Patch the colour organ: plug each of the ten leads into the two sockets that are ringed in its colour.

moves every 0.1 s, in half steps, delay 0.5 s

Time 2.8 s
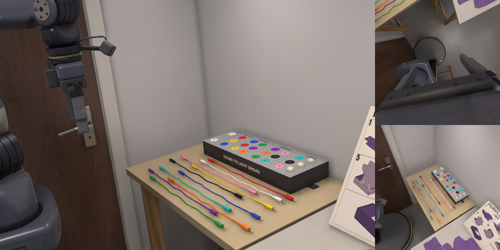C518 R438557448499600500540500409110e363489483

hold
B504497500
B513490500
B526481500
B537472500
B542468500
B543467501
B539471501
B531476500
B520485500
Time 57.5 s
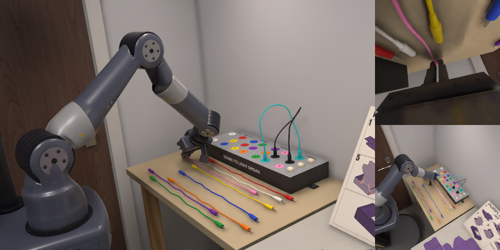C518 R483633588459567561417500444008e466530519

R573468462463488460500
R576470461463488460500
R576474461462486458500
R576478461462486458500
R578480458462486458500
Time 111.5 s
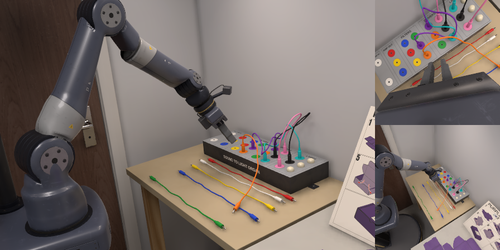C518 R523611547548587504523492403019e447505505

R495520431473476542500
R496522432473478542500
R496522432472478544500
R495522434473476542500
R495524434473476542500
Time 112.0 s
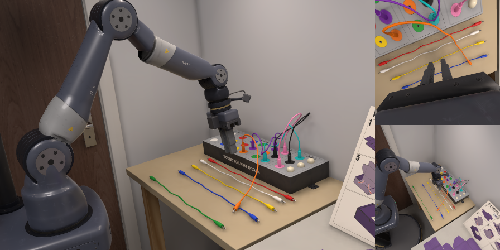C518 R521614529510599486549483415019e454508501

R496526435473478542500
R500530438475480537500
R500534438482484529500
R498534449489490517500
R498534462494494508500
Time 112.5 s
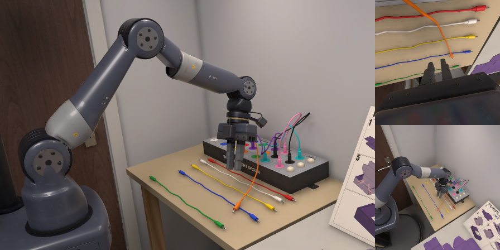C518 R520620511477589460573489433019e469521502

R498526477
R499512489
hold
hold
hold
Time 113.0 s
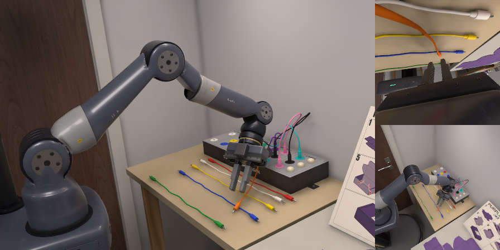C518 R520629496462572442583500445019e480536503

hold
R495502491500500500497
R493504484500500500497
R493512484
R493516489
R495516493
R497510497
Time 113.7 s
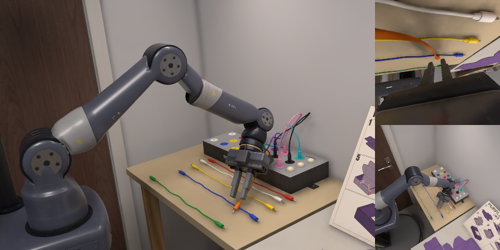C518 R520632494462571441584500445019e482538502

R498504499
hold
R500498500501500498484
hold
R498498499500500500500
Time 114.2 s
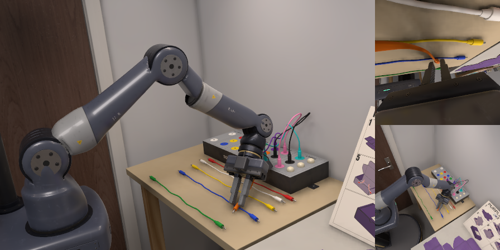C518 R518636491462571441584500445016e482538501

hold
R498500499
hold
hold
R500474503501500498500
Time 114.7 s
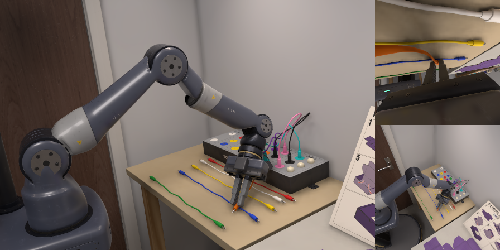C518 R518636491462572442584500445009e482538501

R505446509505500497500
R509432523513502490500
R515434535522504482500
R523440547533506473500
R527448556539508468500
R529456563542508465500
R531462567542508465500
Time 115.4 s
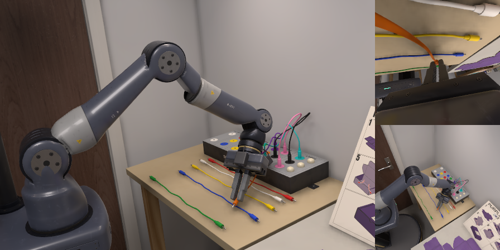C518 R519630492463573443584500445009e480534501

R534468569545508464500
R535472570545508464500
R534476572545508464500
R537480574545508464500
R537484574543508463500
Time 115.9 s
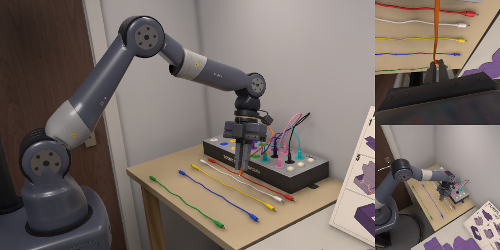C518 R525616506482594470580496440009e469518496

R537488574542506465500
R537494574538506469500
R538502573532506474500
R535520568520502482500
R533534558509500492500
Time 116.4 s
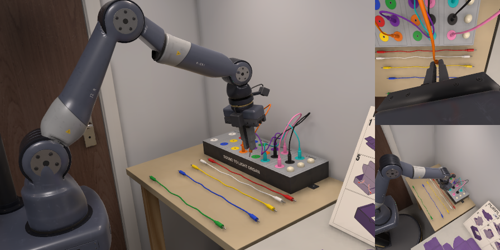C518 R535609526514598511574497432009e460508492

R522542536
R509540518501500498500
R500522503
hold
hold
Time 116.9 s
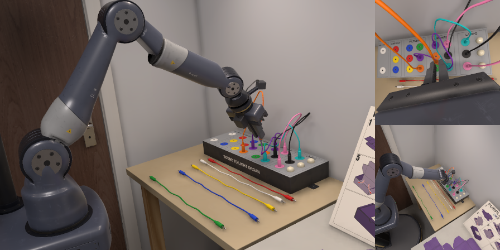C518 R546609546539584538570500428009e461510495

hold
R498500499
hold
hold
hold
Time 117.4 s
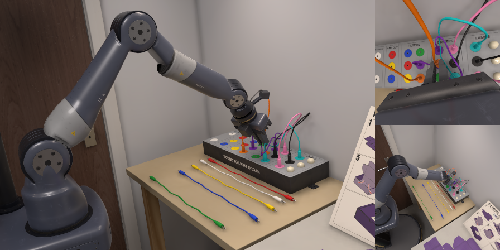C518 R549617551540583539569500428009e466516499

R500506500501500498500
R503514500504500495500
hold
R501502496
R516498487
R531498479
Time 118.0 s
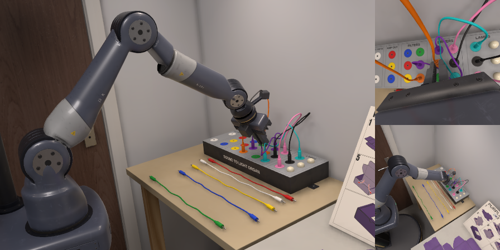C518 R549617551540583539569500428009e466516499

R524498483
R503498497
R462498521
R434498536
R449498528
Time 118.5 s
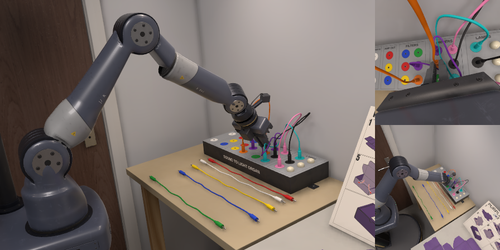C518 R551619550542581540569500428009e468518499

hold
R512498492
R524498483
R523498485
R513498490
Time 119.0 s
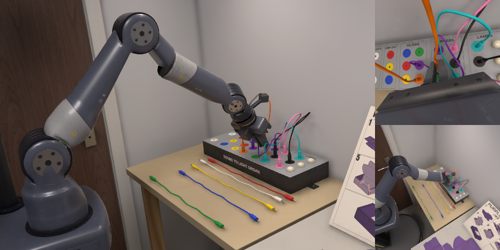C518 R547619553542581540569500428009e465516500

R505502494
R501506496
R500510497
R500514497
R500516497
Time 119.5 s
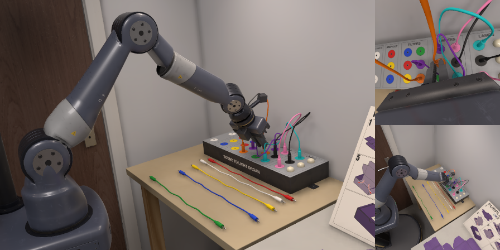C518 R549619552542581540570500428009e466517500

hold
hold
hold
hold
R500508497
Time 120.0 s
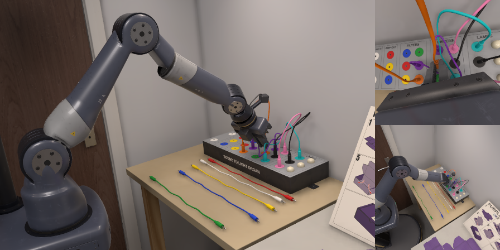C518 R549619552542581541570500428009e467517500

R500500497
R498494499
R500488500
R498484499
R498486499
hold
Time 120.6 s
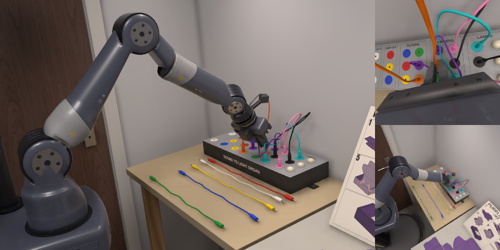C518 R549619551542581541570500428009e467517500

R498496499
hold
hold
hold
R498508496
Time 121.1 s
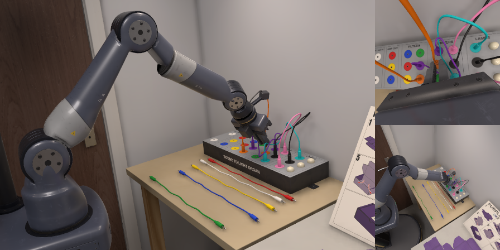C518 R549617552542581540569500428009e466516499

R498516496499500502500
R498512496
R496502499
R478498508
R465498515
R473498511
R490498502
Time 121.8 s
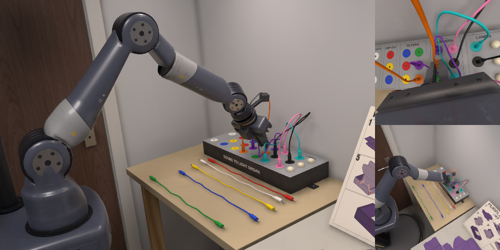C518 R549619551541582540569500428009e467517500

R512498492
R525498485502500501500
R521500487
R512500492
R507502495
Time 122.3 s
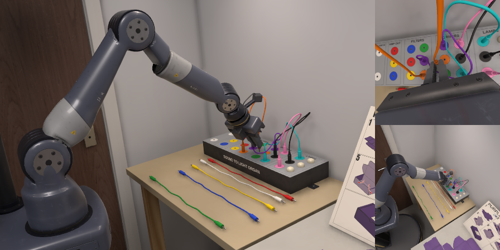C518 R544619554542582540569500428009e464515501

R503504497
R498508499
R500510497
hold
R500504497
